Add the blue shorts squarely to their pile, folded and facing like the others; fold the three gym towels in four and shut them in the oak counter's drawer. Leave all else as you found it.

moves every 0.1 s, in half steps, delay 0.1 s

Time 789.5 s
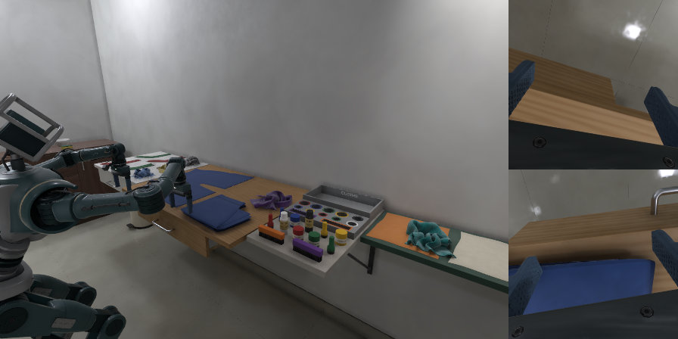C517 R414636528500600500419500559110e412590454 L321630587501600500419501559110e246590595

hold
R500496500 L500496500
R500488500e500488500 L500488500e500488500
R500476500e500474500 L500476500e500476500
R500464500e500464500 L500466500e500464500
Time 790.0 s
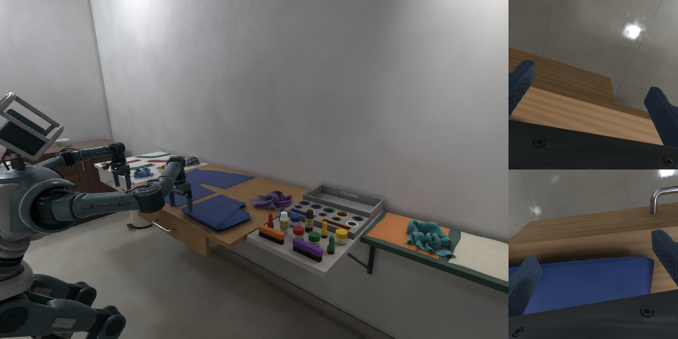C517 R414634528500600499419500559110e412589454 L321628587501600500419501559110e247589595

R500456500e500460500 L500456500e500458500
R500448500e500454502 L500446500e502452500
R500448500e500452500 L500448500e500452500
R500452500e500454500 L500452500e500454500
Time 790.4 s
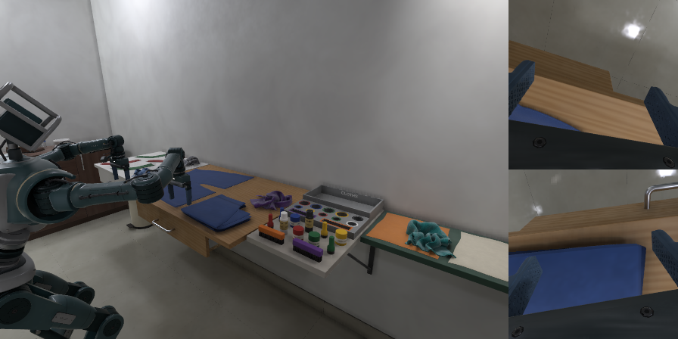C517 R414623528500600500419500559110e412580454 L321618587501600500419501559110e247580595

R500456500e500456500 L500456500e500456500
R500458500e500456500 L500458500e500456500
R500458500e500456500 L500460500e500456500
R500458500e500456500 L500458500e500458500
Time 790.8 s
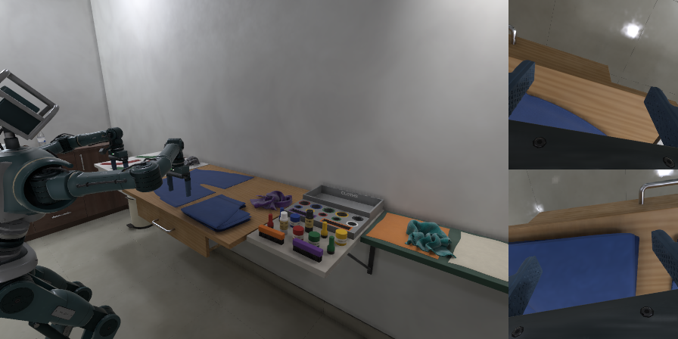C517 R414614528500600500419500559110e412570454 L321608587501600500419501559110e247570595

R500458500e500458500 L500458500e500458500
R500460500e500460500 L500458500e500458500
R500458500e500458500 L500458500e500458500
R500456500e500456500 L500456500e500458500
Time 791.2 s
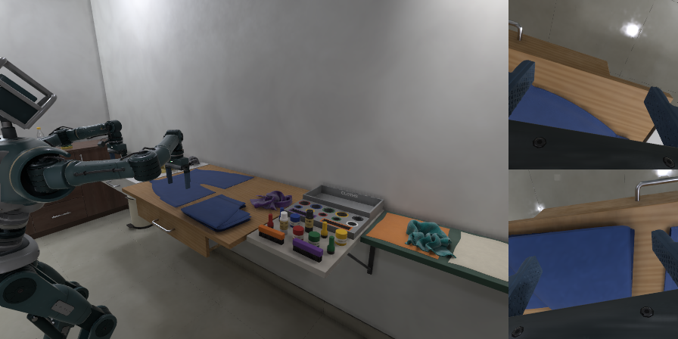C517 R414605528500600499419500559110e412561454 L321599587501600500419501559110e247560595

R500458500e500458500 L500460500e500458500
R500460500e500460500 L500460500e500458500
R500460500e500460500 L500460500e500460500
R500464500e500460500 L500464500e500462500
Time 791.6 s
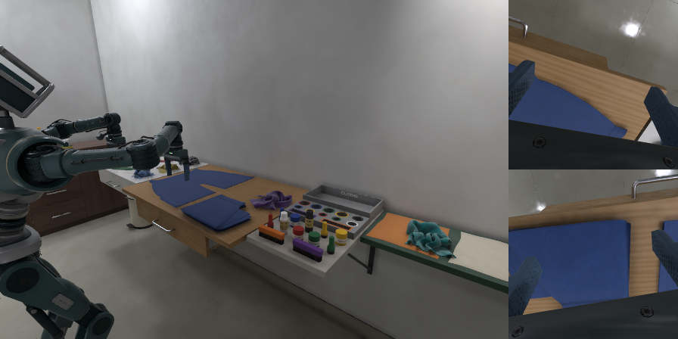C517 R414595528500600500419500559110e412552454 L321590587501600500419501559110e247551595

R500474500e500464498 L500474500e498466500
R500486500e500480498 L500486500e500478500
Le502494500
hold
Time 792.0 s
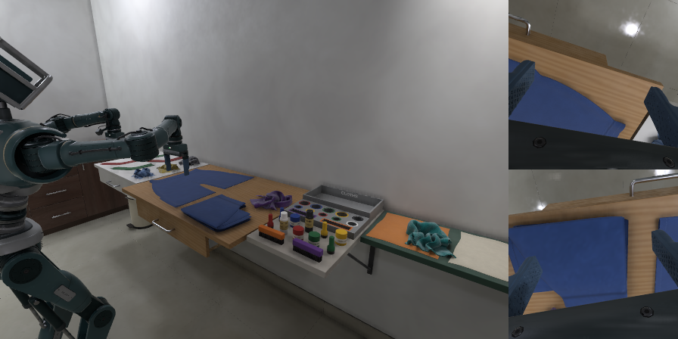C517 R414591528500600500419500559110e412545454 L321585587501600500419500559110e247544595

hold
hold
R502474498500502500500 L507474509500502500500
R504450499500504500500 L513452520500504500500
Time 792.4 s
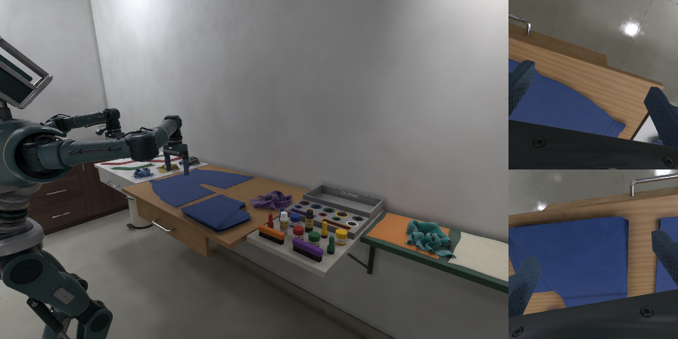C517 R414591528500600500419500559110e412545454 L321585587501600500419501559110e247545595

R506440499500506500500 L515442522500506500500e519454493
R507442497500506500500 L515444522500506500500e518448490
R507442497500506500500 L515442522500504500500e516456490
R504442499500506500500 L515442522500504500500e520456489
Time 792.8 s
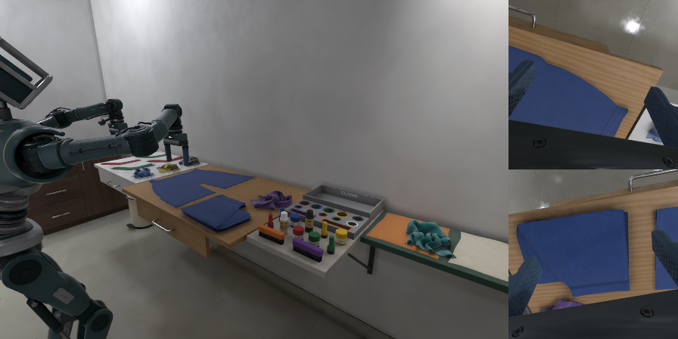C517 R416578527500600500422500562110e411541455 L324572592501600500422501562110e250537594

R504440499500506500500 L517442525500506500500e520450485
R505442497500504500500e493470507 L517444525502506500500e521446481
R507442497500504500500e492458503 L517444523502506500500e523454479
R506446499500506500500e490454503 L515446520500504500500e523462481
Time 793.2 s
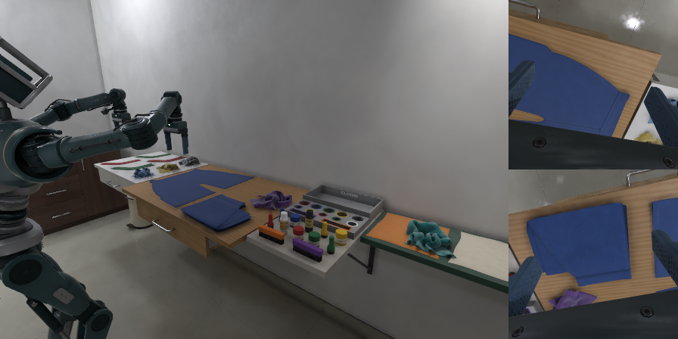C517 R417565527500600500424500565110e410535456 L328560597500600500424500565110e254526591

R502466500e492470501 L508466513500502500500
hold
R500500500
hold
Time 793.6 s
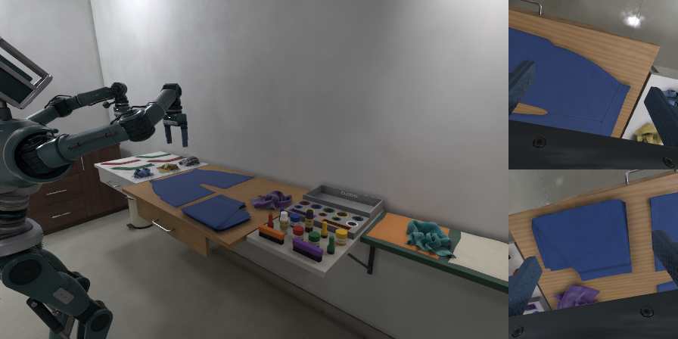C517 R417559527500600500426500567110e409529457 L329554599500600500425500567110e258521588

hold
B501503498
L500500500 B503507494
B505513490
R500500502 B507518487
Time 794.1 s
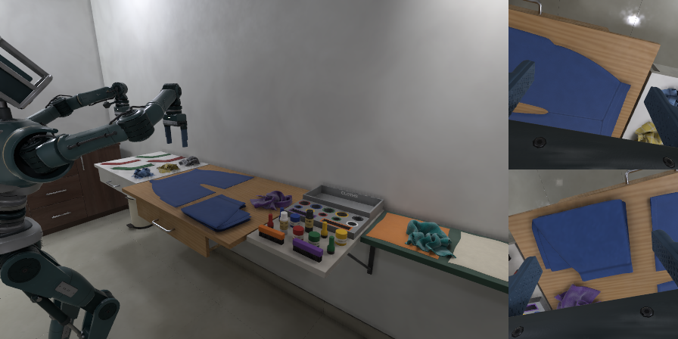C517 R417559527500600500426500568110e408529457 L330554600500600500426500567110e258521589

B509523483
B510527480
B512530477
B513532475
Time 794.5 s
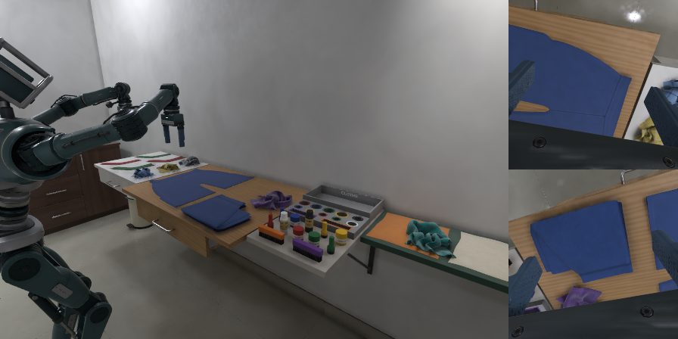C517 R414559529500600500429500571110e401529459 L330554606500600500429500571110e258521599

B514534473
B514536473
B515537473
B515536473
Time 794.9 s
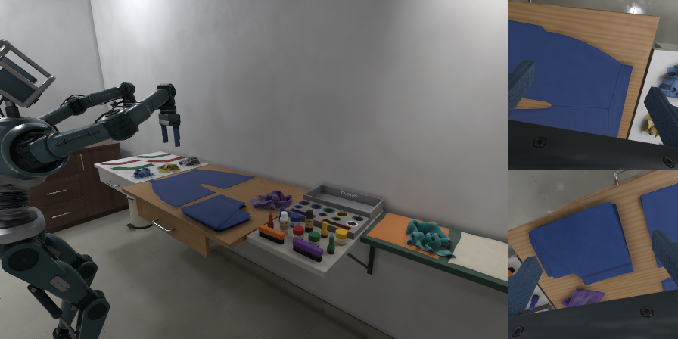C517 R409559532500600500436500577110e392529463 L332554617500600500436500577110e260521614

B514535473
B513532475
B512530477
B511527479
